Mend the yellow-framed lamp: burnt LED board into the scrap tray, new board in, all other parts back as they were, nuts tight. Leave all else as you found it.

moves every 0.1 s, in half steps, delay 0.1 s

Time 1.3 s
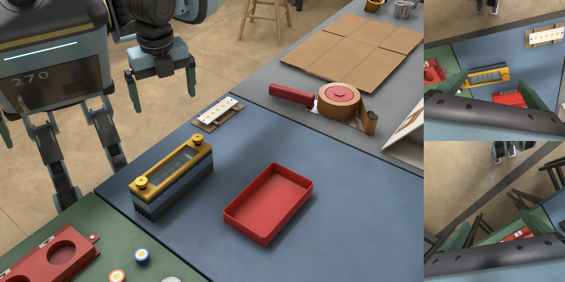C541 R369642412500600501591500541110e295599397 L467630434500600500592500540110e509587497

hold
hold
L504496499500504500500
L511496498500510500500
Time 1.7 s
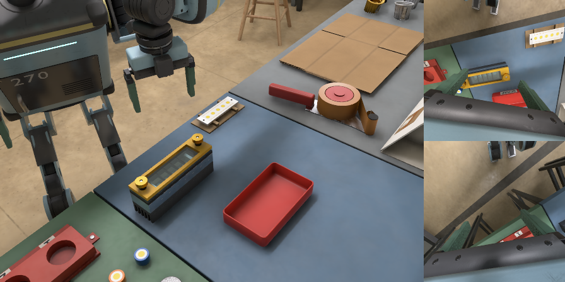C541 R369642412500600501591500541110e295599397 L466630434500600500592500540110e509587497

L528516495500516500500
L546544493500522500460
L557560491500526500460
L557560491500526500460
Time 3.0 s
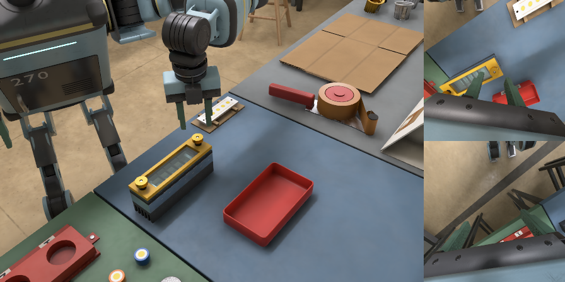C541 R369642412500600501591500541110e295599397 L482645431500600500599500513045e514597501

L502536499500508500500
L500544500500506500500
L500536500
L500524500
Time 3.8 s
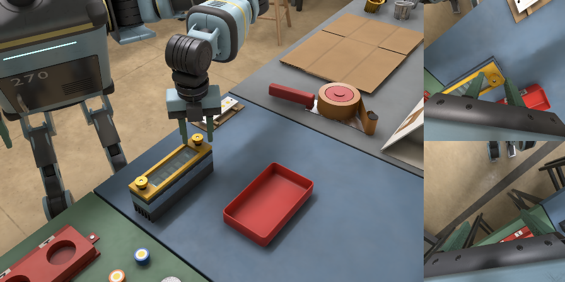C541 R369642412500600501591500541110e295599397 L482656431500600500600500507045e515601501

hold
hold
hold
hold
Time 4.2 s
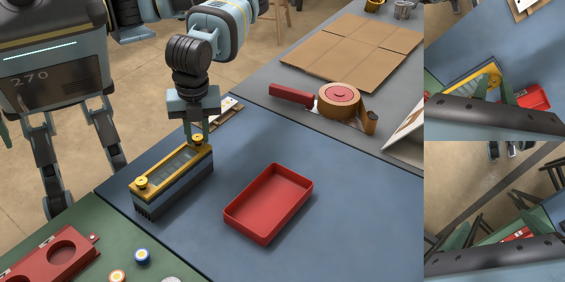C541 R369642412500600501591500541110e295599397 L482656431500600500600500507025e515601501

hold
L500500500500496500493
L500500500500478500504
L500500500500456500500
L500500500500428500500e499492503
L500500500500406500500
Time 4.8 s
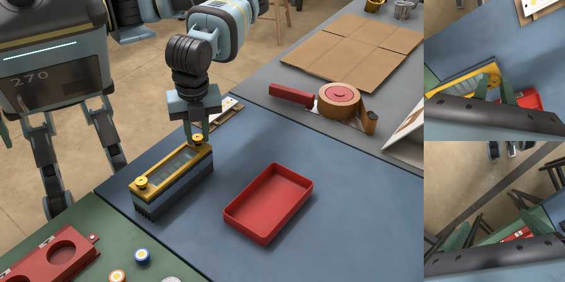C541 R369642412500600501591500541110e295599397 L482656431500600500597500523025e515601501

L500500500498398501500
L500500500498396501500e499492503
L500500500500396500500
L500500500501396502500
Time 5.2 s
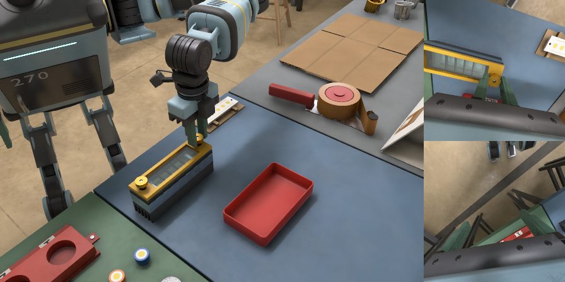C541 R369642412500600501591500541110e295599397 L482656431500600500564500577025e514599501

L500500500498396501500e498492501
L500500500500396500500
L500500500500396500500
L500500500500398500500e497490499
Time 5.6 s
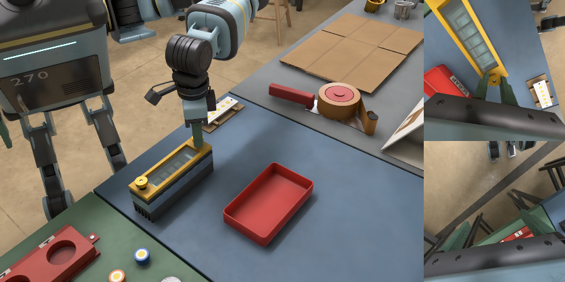C541 R369642412500600501591500541110e295599397 L482656431500600500490500599025e514598501

L500500500500398500500
L500500500500396500500
L500500500498396501500e498492501
L500500500498396501500
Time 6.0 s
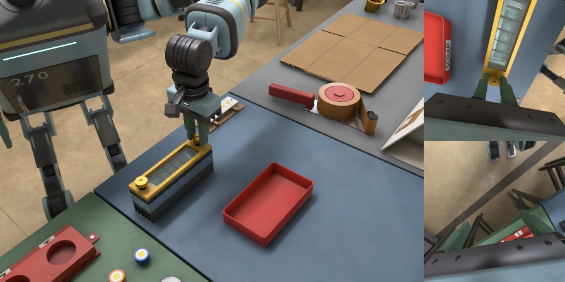C541 R369642412500600501591500541110e295599397 L482656431500600500416500555025e514597501

L500500500500396500500
L500500500500396500500e496490498
L500500500500396500500
L500500500500398500500e497490499
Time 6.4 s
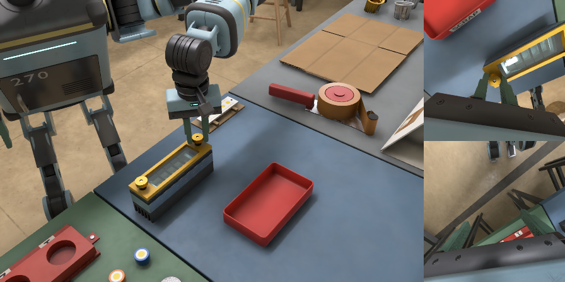C541 R369642412500600501591500541110e295599397 L482656431500600500402500479025e513594501

L500500500500398500500
L500500500500396500500e497486502
L500500500498396501500
L500500500498396501500
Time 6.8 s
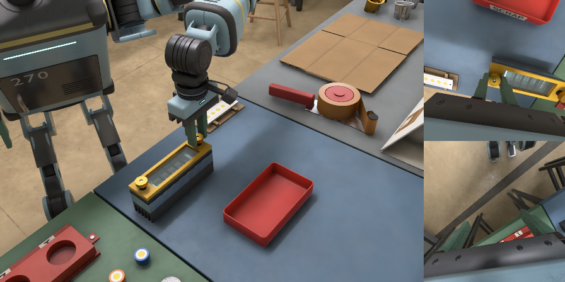C541 R369642412500600501591500541110e295599397 L482656431500600500438500422025e513592501

L500500500499396503500e503508501
L500500500501396502500
L500500500500396500500
L500500500500402500500
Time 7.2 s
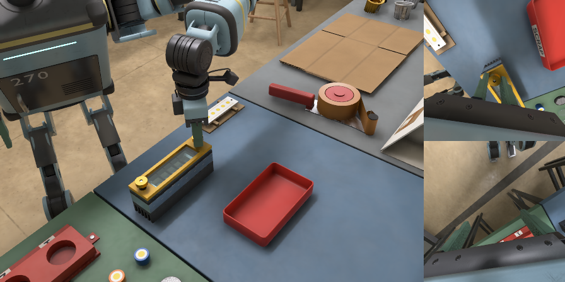C541 R369642412500600501591500541110e295599397 L482656431500600500512500401025e513592501

L500500500500430500500
L500500500500460500500
L500500500500482500500
hold
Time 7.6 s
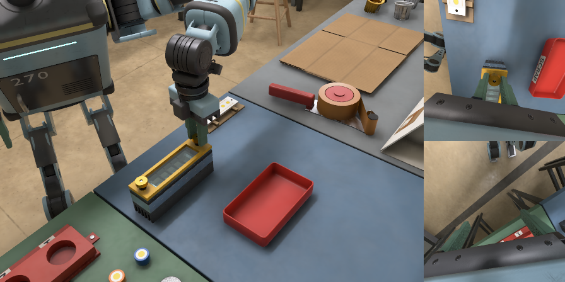C541 R369642412500600501591500541110e295599397 L482656431500600500567500426025e512592501

hold
L500500500500524500510
L500500500500550500509e500500500
L500500500500578500500
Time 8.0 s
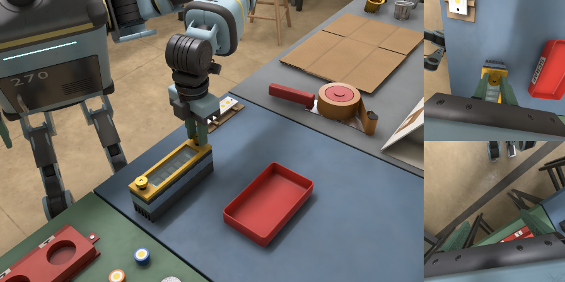C541 R369642412500600501591500541110e295599397 L482656431500600500565500424032e513592501

L500498500500598500500
L500500500500608500500e502508499
L500500500500610500500
L500500500499610498500
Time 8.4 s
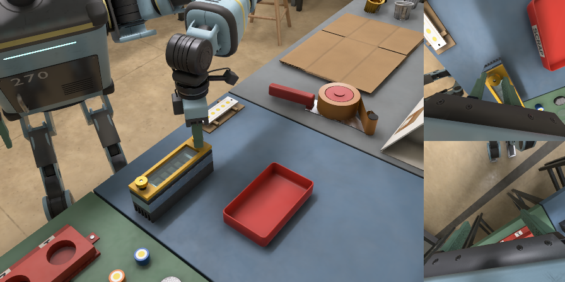C541 R369642412500600501591500541110e295599397 L482656431500600500502500400034e513593501

L502500499499610498500e502508499
L500502500500610500500
L500500500500608500500
L501500502500608500500e502508499
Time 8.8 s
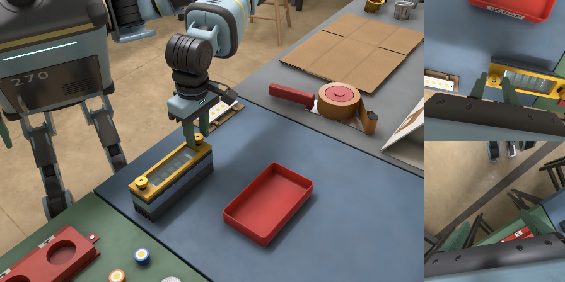C541 R369642412500600501591500541110e295599397 L482656431500600500434500424034e513596501

L500500500500610500500
L500500500500610500500e501502502
L500502500500610500500
L500500500499610498500
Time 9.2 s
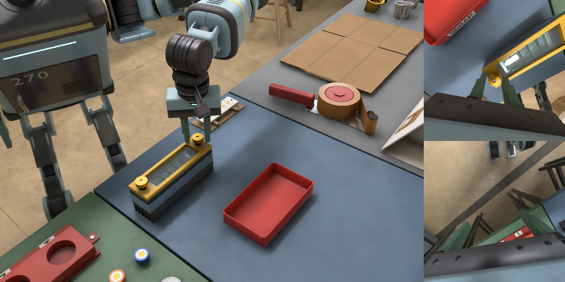C541 R369642412500600501591500541110e295599397 L482656431500600500400500508034e514597501

L500500500499610498500
L500500500500610500500e501502502
L500500500500608500500
L500498500500608500500
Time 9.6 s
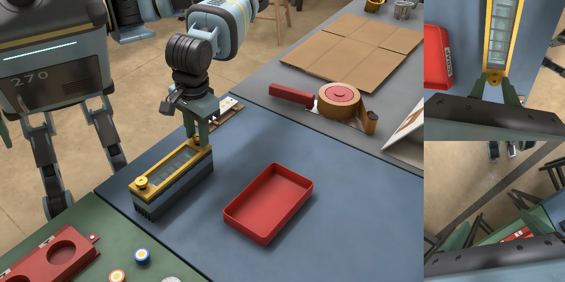C541 R369642412500600501591500541110e295599397 L482656431500600500432500573034e514599501

L500500500502610499500
L500500500500610500500e499506496
L500500500500610500500
L500500500500610500500e500500500
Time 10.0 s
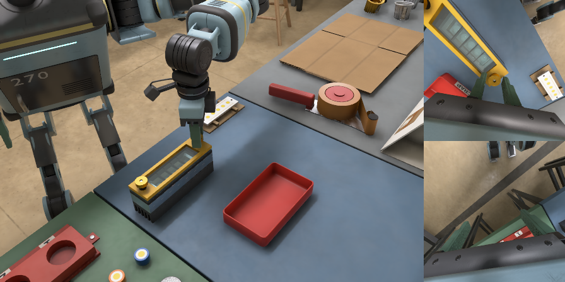C541 R369642412500600501591500541110e295599397 L482656431500600500519500598034e515601501

L500502500500610500500
L500500500500610500500
L500500500500610500500
L500500500500608500500e500500500
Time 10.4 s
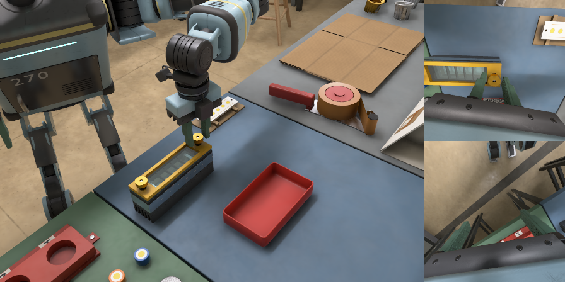C541 R369642412500600501591500541110e295599397 L482656431500600500580500561034e515602501

L500500500499602498486
L500500500499576498500
L500500500500540500500
L500500500500496500500
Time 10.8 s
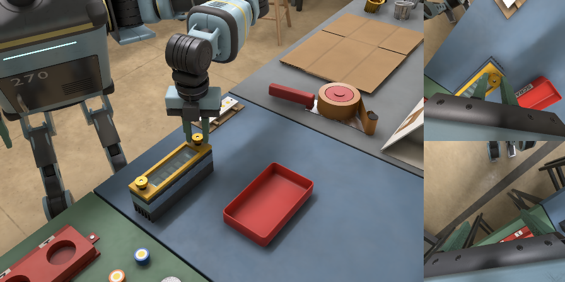C541 R369642412500600501591500541110e295599397 L482656431500600500598500482025e515603501

L500500500500456500500
L500500500500424500493
L500500500500402500504e498488501
L500500500501392502500
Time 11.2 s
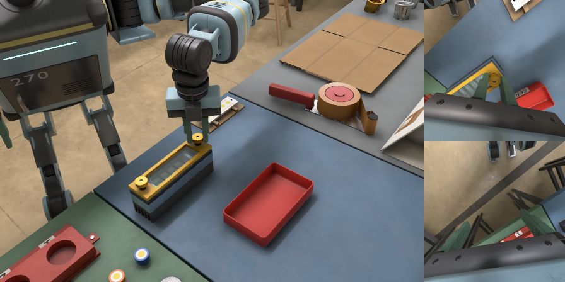C541 R369642412500600501591500541110e295599397 L482656431500600500600500509025e515603501

L500500500501390502500
L500500500500390500500
L502500499500390500500e498490501
L502500499500390500500
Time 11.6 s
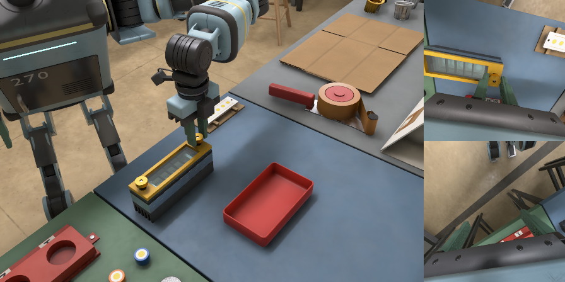C541 R369642412500600501591500541110e295599397 L482656431500600500569500573025e515602501

L502500499500390500500
L500500500500390500500e498490501
L500500500500390500500
L500500500500390500500
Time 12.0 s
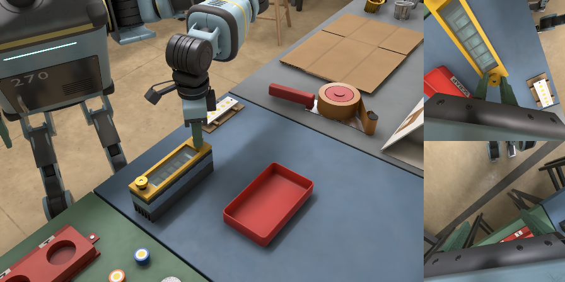C541 R369642412500600501591500541110e295599397 L482656431500600500492500600025e514600501

L500500500500390500500
L500500500500390500500e498490501
L500500500500392500500
L500498500500392500500
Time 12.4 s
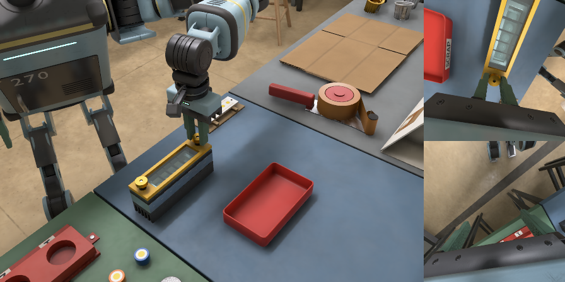C541 R369642412500600501591500541110e295599397 L482656431500600500414500552025e514598501

L500498500500390500500e497490499
L500498500500390500500
L500498500500390500500
L500498500500390500500e497490499
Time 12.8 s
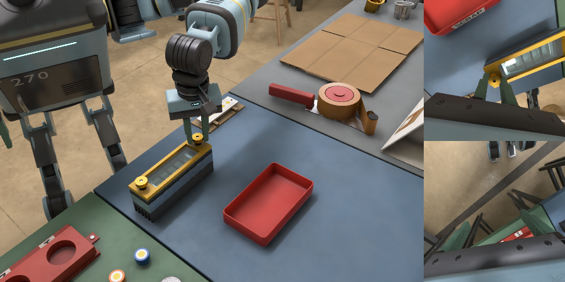C541 R369642412500600501591500541110e295599397 L482656431500600500404500472025e514597501

L500498500500390500500
L500498500500390500500e497484502
L500498500500390500500
L500498500500390500500
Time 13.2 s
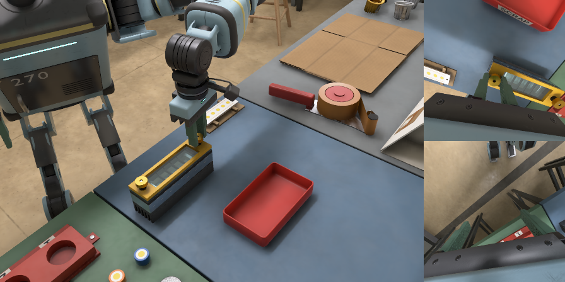C541 R369642412500600501591500541110e295599397 L482655431500600500448500415025e513594501

L500498500498390501500
L500498500498390501500e497486502
L500498500500396500500
L500498500500426500500
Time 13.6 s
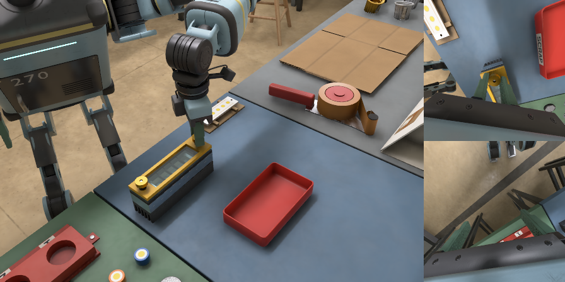C541 R369642412500600501591500541110e295599397 L482655431500600500539500408025e513592502

L500498500500458500500
L500498500500482500500
L500498500500494500500
hold
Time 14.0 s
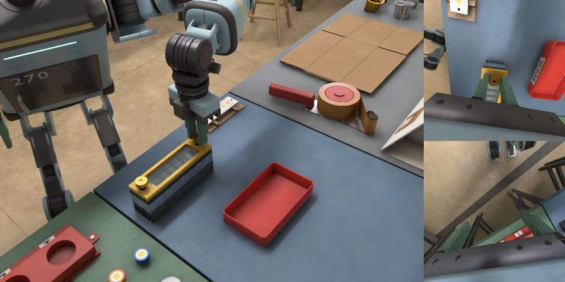C541 R369642412500600501591500541110e295599397 L482655431500600500570500429025e512591501

hold
hold
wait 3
L500496500500524500510
L500496500500552500509
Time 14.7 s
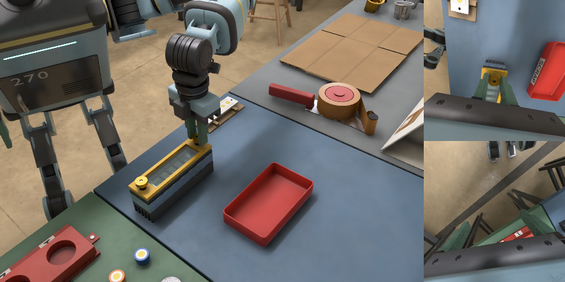C541 R369642412500600501591500541110e295599397 L482655431500600500569500428025e512591501

L500496500500578500500e500502500
L500502500500598500500
L500502500500608500500
L501500502500608500500e503508501
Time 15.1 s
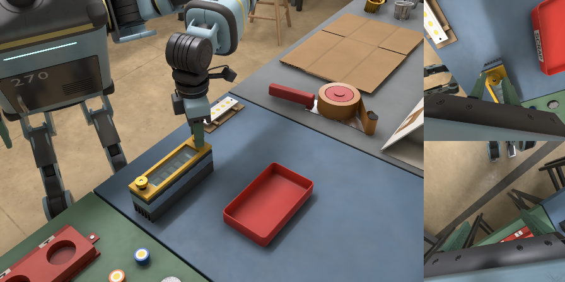C541 R369642412500600501591500541110e295599397 L482655431500600500523500403034e513593502

L500500500500608500500
L500500500499610498500
L500502500499610498500e502508499
L500500500500610500500
